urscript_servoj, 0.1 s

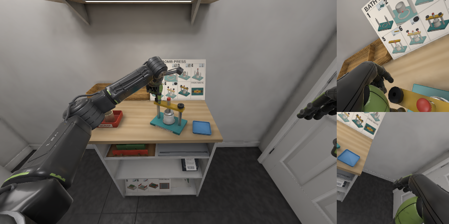R joints 119 61 -73 122 -88 100 -120, 391 -233 302, 0 0 -100, 100 0 0, 96, tips 15 -12 123, 21 106 124, 4 106 125, -13 107 122, -28 104 102. L joints 85 33 -65 76 44 -97 65, 640 256 159, 1 0 -100, -83 -56 -1, 37, tips 15 -11 124, 15 -83 125, 6 -43 74, -10 -40 66, -21 -39 59. Torso joints 364. Camera 106 25 497, 76 24 -60, 30 -95 0
servoj([2.0695, 1.0640, -1.2709, 2.1210, -1.5428, 1.7511, -2.0920]) # right
rq_move(0) # right
set_thumb([0.015, -0.012, 0.123]) # right
set_index([0.021, 0.106, 0.124]) # right
set_middle([0.004, 0.106, 0.125]) # right
set_ring([-0.013, 0.107, 0.122]) # right
set_little([-0.028, 0.104, 0.102]) # right
servoj([1.4776, 0.5690, -1.1274, 1.3203, 0.7609, -1.6850, 1.1411]) # left
rq_move(155) # left
set_thumb([0.015, -0.011, 0.124]) # left
set_index([0.015, -0.083, 0.125]) # left
set_middle([0.006, -0.043, 0.074]) # left
set_ring([-0.010, -0.040, 0.066]) # left
set_little([-0.021, -0.039, 0.059]) # left
set_torso([0.364])

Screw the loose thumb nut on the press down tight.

servoj([2.0703, 1.0644, -1.2701, 2.1211, -1.5420, 1.7514, -2.0918]) # right
servoj([1.4796, 0.5623, -1.1281, 1.3087, 0.7629, -1.6933, 1.1428]) # left
rq_move(156) # left
set_thumb([0.015, -0.010, 0.124]) # left
set_middle([0.006, -0.044, 0.074]) # left
